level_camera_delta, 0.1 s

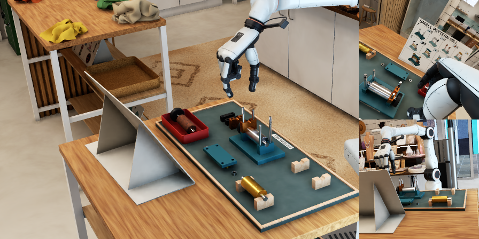R 134 815 1751, 5 99 -12, -90 -1 -43, 36, tips 22 26 177, 21 106 178, 9 61 102, -14 58 89, -31 56 80. Camera 994, -4 46 89, 100 8 0

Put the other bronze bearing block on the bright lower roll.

R491533540501500500501t499500500i500500500m500501502r500500503l501500502
